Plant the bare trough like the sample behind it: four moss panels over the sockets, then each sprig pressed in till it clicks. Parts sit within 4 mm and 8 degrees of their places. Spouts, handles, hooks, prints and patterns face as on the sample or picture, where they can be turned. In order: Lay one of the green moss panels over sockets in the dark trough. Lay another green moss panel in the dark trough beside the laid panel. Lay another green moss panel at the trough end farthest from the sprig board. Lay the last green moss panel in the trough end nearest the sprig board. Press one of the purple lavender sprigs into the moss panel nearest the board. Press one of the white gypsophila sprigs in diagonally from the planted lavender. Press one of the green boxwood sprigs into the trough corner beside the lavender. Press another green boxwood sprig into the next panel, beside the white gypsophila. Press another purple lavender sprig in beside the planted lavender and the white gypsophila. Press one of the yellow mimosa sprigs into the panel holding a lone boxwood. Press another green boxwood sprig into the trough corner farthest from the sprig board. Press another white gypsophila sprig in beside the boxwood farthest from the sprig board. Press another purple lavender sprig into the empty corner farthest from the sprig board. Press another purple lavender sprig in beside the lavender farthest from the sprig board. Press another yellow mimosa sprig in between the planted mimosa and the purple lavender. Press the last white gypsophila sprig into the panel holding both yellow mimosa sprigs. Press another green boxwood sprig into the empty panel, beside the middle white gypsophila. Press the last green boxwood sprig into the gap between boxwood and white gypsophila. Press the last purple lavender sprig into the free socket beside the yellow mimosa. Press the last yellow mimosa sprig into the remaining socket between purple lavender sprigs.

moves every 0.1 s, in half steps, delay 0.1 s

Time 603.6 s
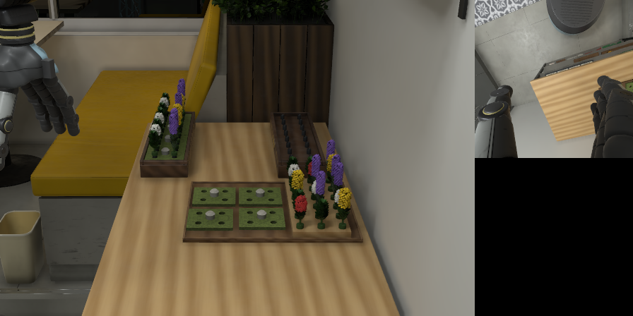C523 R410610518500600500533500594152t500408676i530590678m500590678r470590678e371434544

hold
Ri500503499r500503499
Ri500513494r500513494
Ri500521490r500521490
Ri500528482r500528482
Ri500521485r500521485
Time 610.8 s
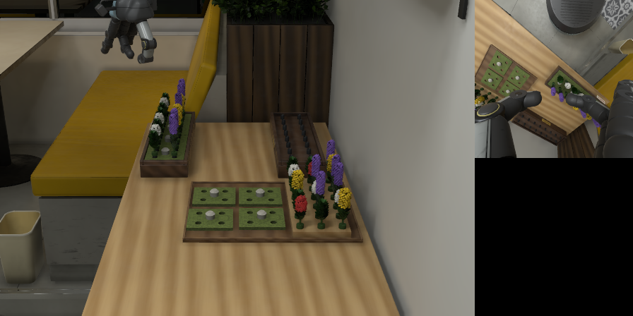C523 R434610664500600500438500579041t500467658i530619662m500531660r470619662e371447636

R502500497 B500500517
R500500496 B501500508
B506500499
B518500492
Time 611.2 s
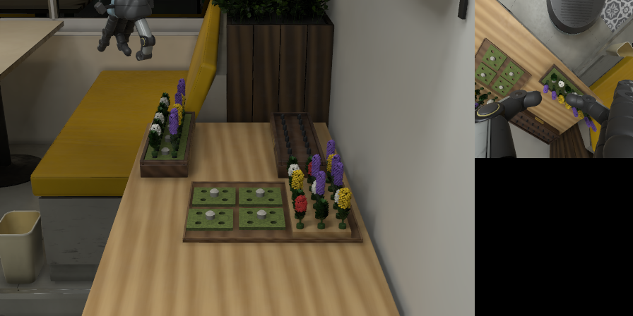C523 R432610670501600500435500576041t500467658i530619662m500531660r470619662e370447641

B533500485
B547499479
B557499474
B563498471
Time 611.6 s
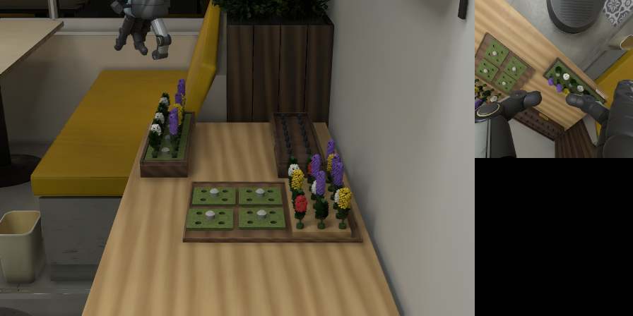C523 R448610673501600500439500579041t500467658i530619662m500531660r470619662e384447647

R501500498 B566498470
B566498470
B562498475
B553499477
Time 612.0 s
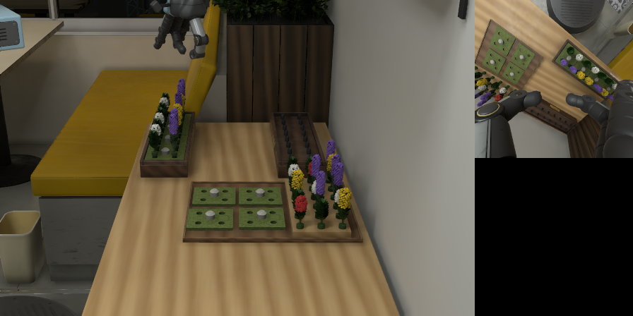C523 R470610675500600500445500583041t500467658i530619662m500531660r470619662e401447653

B542499482
R497498501 B529500488
B514500494
hold
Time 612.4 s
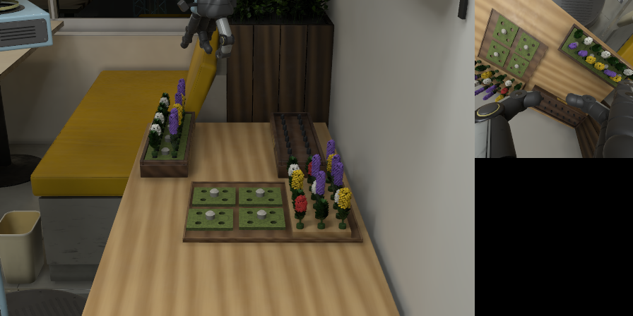C523 R485610677500600500449500586041t500467658i530619662m500531660r470619662e418447658

hold
hold
R502502501
hold
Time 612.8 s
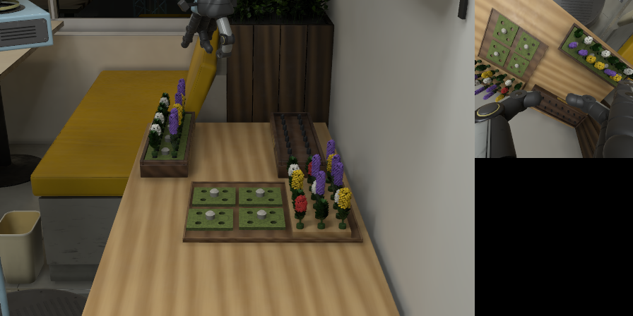C523 R485610677500600500449500586041t500467658i530619662m500531660r470619662e418447659

hold
hold
hold
R505502487500502500500t500502500m500499500
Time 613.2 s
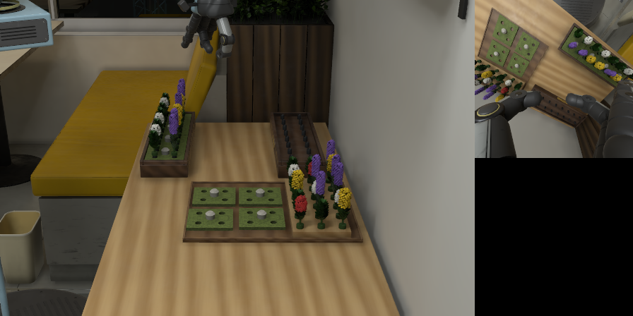C523 R485610677500600500449500586041t500467658i530619662m500531660r470619662e418447659

R511506472500506500500t500506500m500496500
R521528452500510500500m500495500
R528550435500514500500
R532570424500516500500t500500499
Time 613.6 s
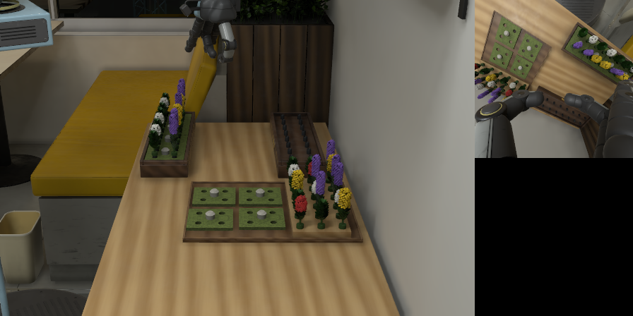C523 R488615668500600500454500589032t500472658i530619662m500527660r470619662e423451655

R534576420500516500500t500505497i500503497m500489496r500503497
R534580420500516500500t500501500i500506495m500498500r500506495
R534582420500516500500t500502499i500505496m500495498r500505496
R533582422499516497500t500499501i500503497m500504502r500503497
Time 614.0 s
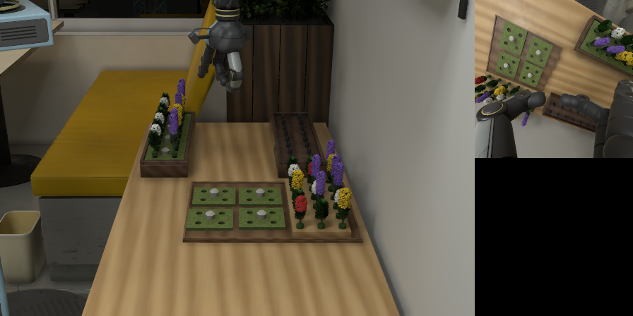C523 R495629654500600500463500593024t500474657i530620661m500521658r470620661e433459650

R533582422499516497500i500503497r500503497
R532582424499516497500t500499501
R533582422500516500500
R533582422500516500500
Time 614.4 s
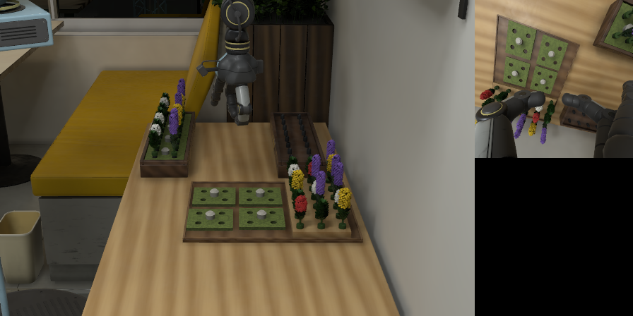C523 R501646639500600500474500597028t500473658i530623658m500524660r470623658e445472641

R533582422498516499500i500501499r500501499
R533582422499516497500e542578459
R534582425499514497500
R535584423499514497500
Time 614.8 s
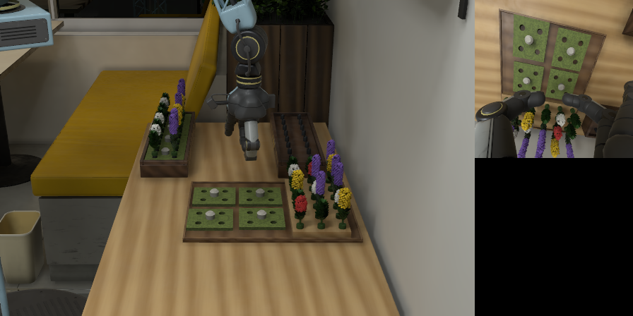C523 R508662623500600500485500599028t500473658i530624657m500524660r470624657e454488631

R532584424498516499500
R529582429500516500500
R527574437501514498500
R519558455499508497500
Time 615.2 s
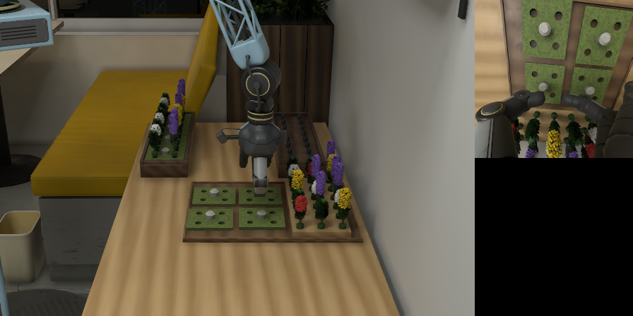C523 R515681607499600501497499600028t500473658i530625657m500524660r470625657e461510619

R511538472499504497500
R506518490
hold
hold
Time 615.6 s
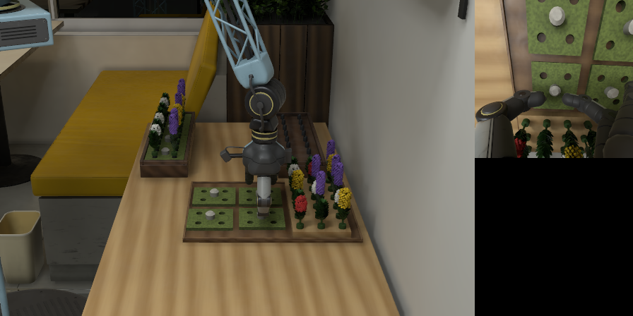C523 R516686603500600500499500600028t500473658i530625657m500524660r470625657e462515617

hold
hold
hold
hold
R497502505
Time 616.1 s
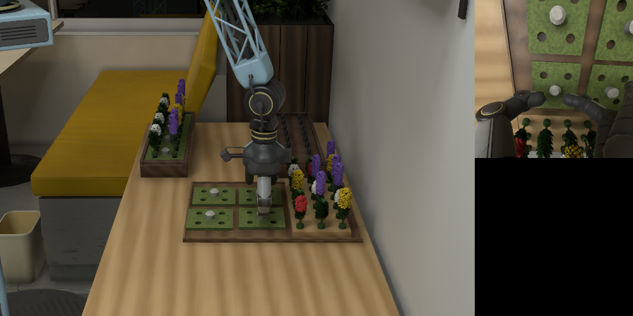C523 R516686603500600500498500600028t500473658i530625657m500524660r470625657e462515617

R497504510
R497508510
R498512503t500502500m500499500
R498518499t500505500m500496500
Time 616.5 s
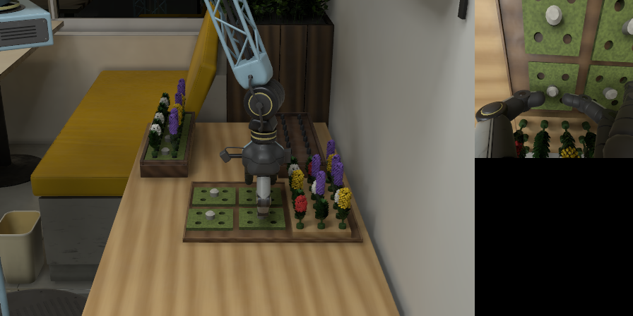C523 R516688604500600500498500600028t500473658i530625657m500524660r470625657e463516618

R498518499t500505500
R500514500t500504500m500496500
R502506501t500503500m500496500
R500502500t500498500m500496500
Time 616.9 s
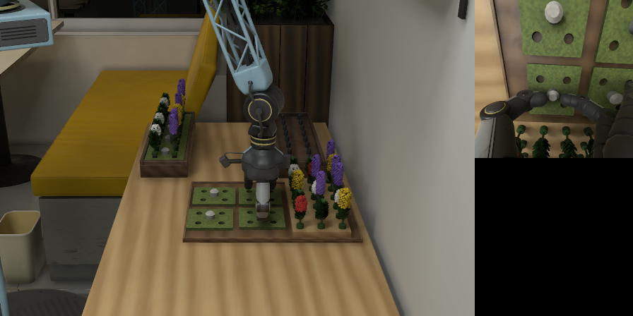C523 R516691604500600500498500600019t500478658i530625657m500520660r470625657e463519617

Rm500496501
Rm500496501
Rm500499500
R500498500t500502499i500499501m500498498r500499501
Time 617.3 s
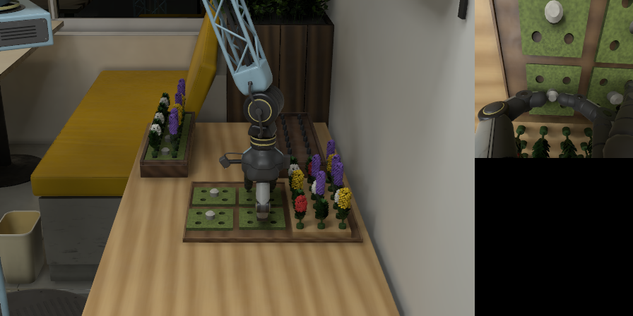C523 R516691604500600500498500600017t500476658i530625657m500516660r470625657e463519617

R500494500t500504499i500494505m500497498r500494505
R500484500t500506499i500493506m500495498r500493506
R500468500t500506498i500492506r500492506
R500442500i500492506m500493497r500492506
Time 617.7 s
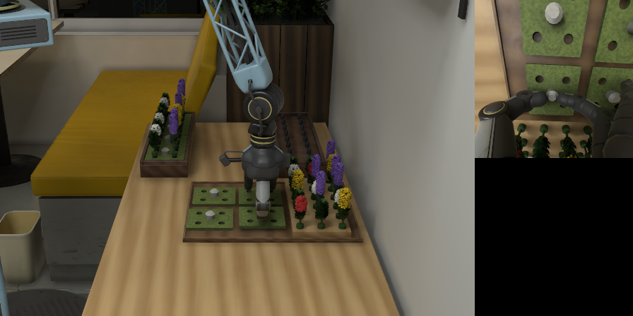C523 R516688604500600500498500600016t500477658i530618662m500516660r470618662e463516617

R499418502t500506497i500492506m500491495r500492506
R501398505i500492505m500490495r500492505e475418520
R504394514t500507497i500492505r500492505e472416528
R510404535i500492505r500492505e478426538
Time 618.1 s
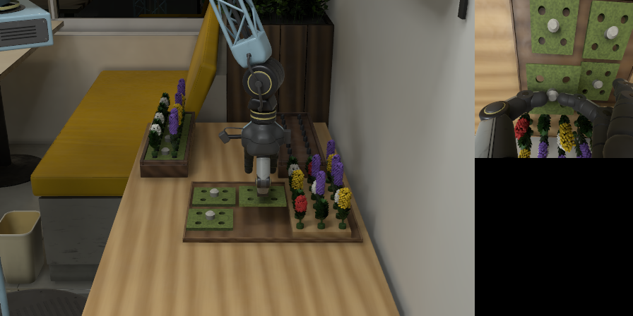C523 R516669605501600500499500600016t500477658i530609669m500516660r470609669e458501620

R515422559499500502500i500492505r500492505e486442549
R523450585i500492505r500492505
R529476599i500491504r500491504
R531498607
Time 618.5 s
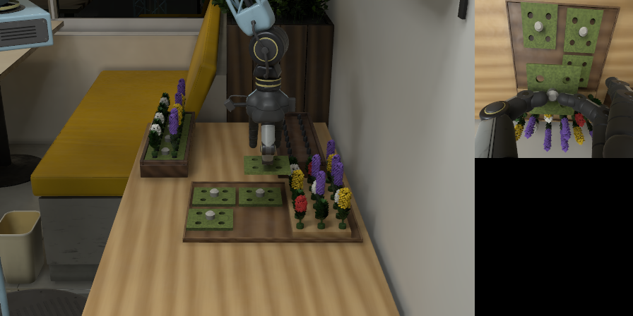C523 R520658620500600500498500600016t500478659i530600674m500516660r470600674e456492632

R531512607
R530518609i500498501r500498501
R531520607
R529520606
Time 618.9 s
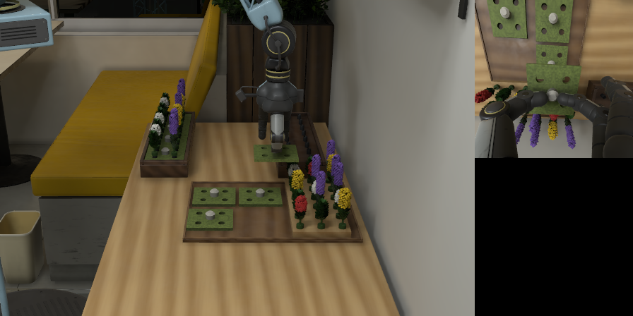C523 R526661642500600500499500600016t500478659i530595676m500517660r470595676e460496646

R530520605
R529518606
R529518606
R531518607
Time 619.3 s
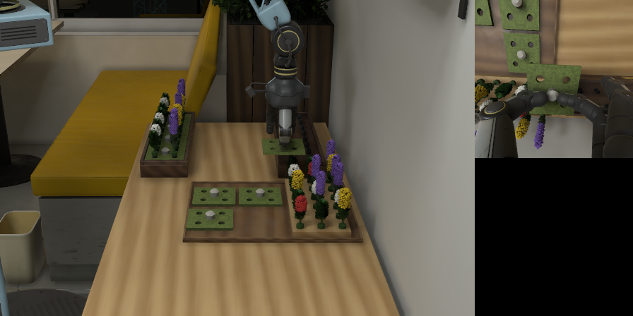C523 R532665664500600500499500600016t500478659i530595676m500517660r470595676e463502660

R529520606e509538574
R531520607
R531520607
R529520606
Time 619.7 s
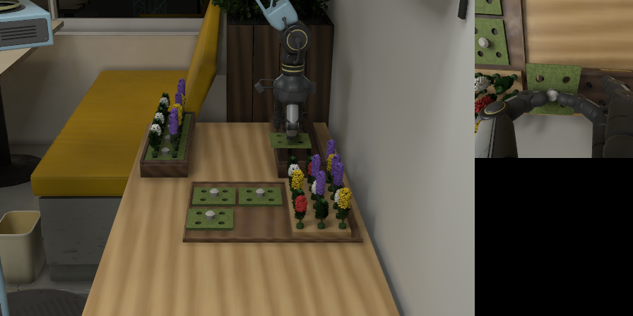C523 R538668682500600500499500600016t500478659i530595676m500516660r470595676e464508671

R528524604
R527528598
R525532586
R517530558
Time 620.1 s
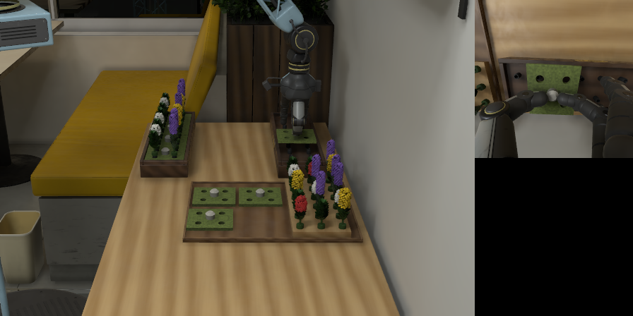C523 R543673703499600500499500600016t500478659i530595676m500516660r470595676e465519683

R509526533
R505514512
hold
hold
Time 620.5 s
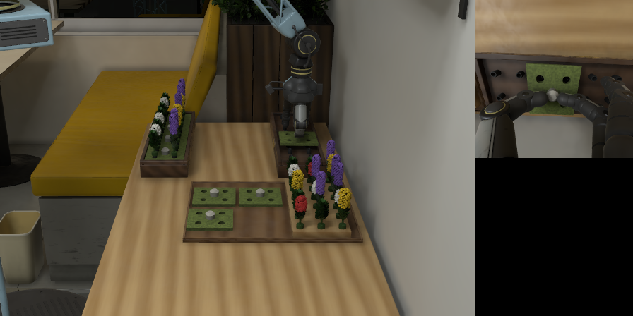C523 R545678709500600500498500600016t500478659i530595676m500517660r470595676e466527688

R500498500
hold
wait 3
R498502503
R496504507500498500500
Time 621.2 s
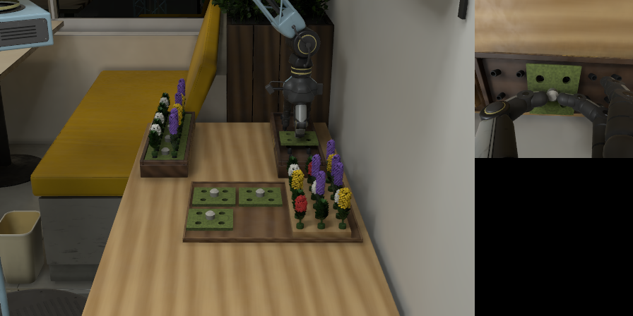C523 R545678710500600500498500600016t500478659i530595676m500517660r470595676e466527688

R494504510503498499500
R496506507
R498508503
R499510502
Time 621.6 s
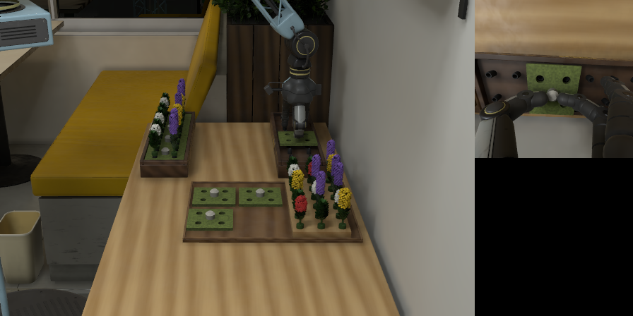C523 R544679711500600501498499600016t500478659i530595676m500517660r470595676e466527688

R499510502
R500510500
R500510500
R500510500
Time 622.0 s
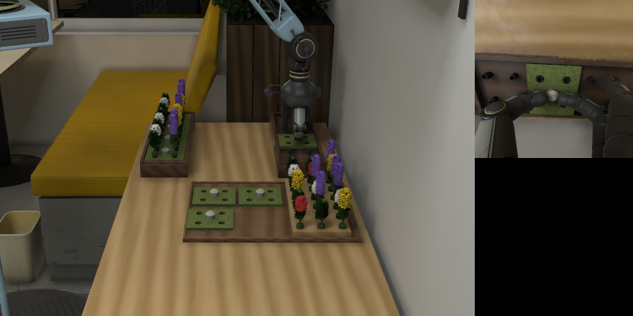C523 R544681711500600501498499600016t500478659i530595676m500517660r470595676e466529688

R500508500
R500506500
R500500500
hold
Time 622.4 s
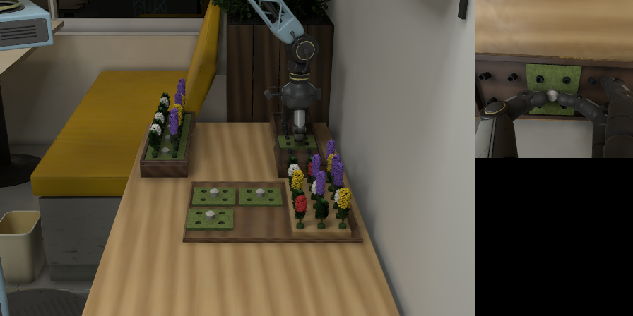C523 R544682711500600501498499600016t500478658i530595676m500517660r470595676e466530688

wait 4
R501498498t500505498m500493497
Rt500501499m500498499
Rt500499500m500501500
hold
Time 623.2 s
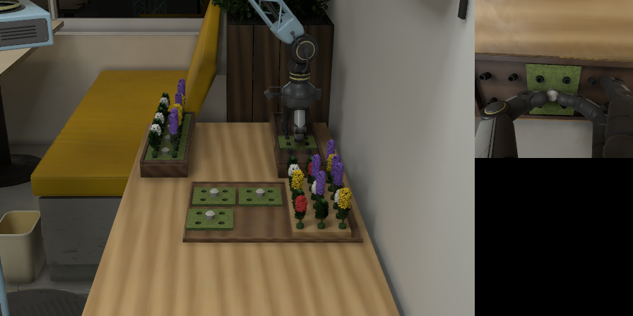C523 R544682711500600501498499600016t500478659i530595676m500517661r470595676e466530688

R499498502t500498500m500502500
Rt500498500i500506497m500504500r500506497
Rt500495500i500517491m500507500r500517491
R500498500i500520489r500520489
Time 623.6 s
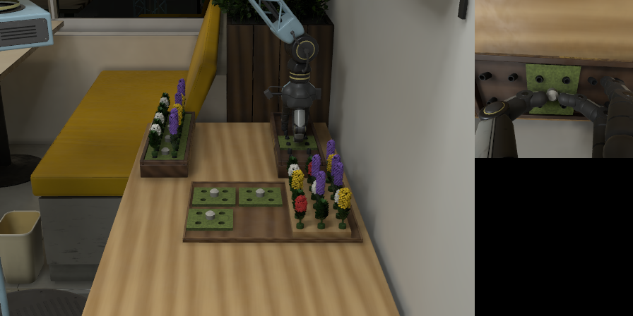C523 R544682711500600501498499600019t500476658i530595676m500518661r470595676e466529688

R500486500t500498500i500519488r500519488
R499472497i500516488r500517488
R495458485i500511491r500511491
R486456464
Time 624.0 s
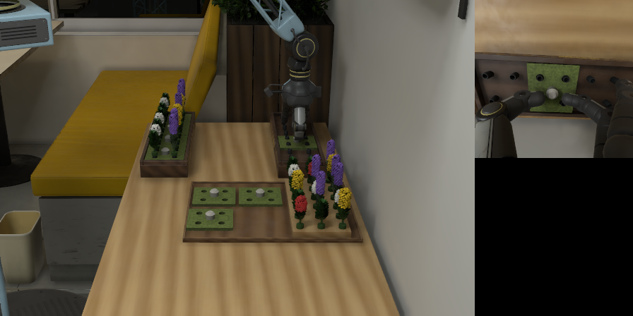C523 R544678711501600501498499600028t500473658i530619661m500524661r470620661e465525687

R477464436499500502500i500504497r500503497
R465478411
R458494396
R460500392
